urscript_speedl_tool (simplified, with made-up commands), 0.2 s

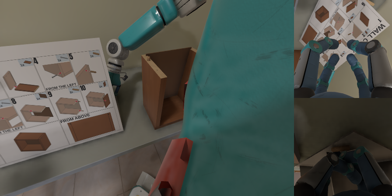R -179 342 335, -30 83 -46, 28 -39 -88, 0, tips 0 24 82, -13 0 99, 0 14 123, -14 0 123. L -379 12 -6, -11 82 57, -98 0 -18, 23, tips 0 18 123, 18 0 123, 0 -18 123, -18 0 123. Base. Head -60 45. Camera 353, 0 71 71, 100 0 0

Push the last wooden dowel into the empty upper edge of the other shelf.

right: speedl(in_tool([0.014, -0.017, -0.012, 0.00, 0.00, 0.00]), a=5)
right: rq_move(254)
right: set_thumb([0.000, 0.000, 0.000])
right: set_index([0.000, 0.000, 0.000])
right: set_middle([0.000, 0.000, 0.000])
right: set_ring([0.000, 0.000, 0.000])
left: speedl(in_tool([0.000, 0.000, 0.000, 0.00, 0.00, 0.00]), a=5)
left: rq_move(208)
left: set_thumb([0.000, 0.000, 0.000])
left: set_index([0.000, 0.000, 0.000])
left: set_middle([0.000, 0.000, 0.000])
left: set_ring([0.000, 0.000, 0.000])
set_base([0.000, 0.000, 0.00])
set_head([0.00, 0.00])
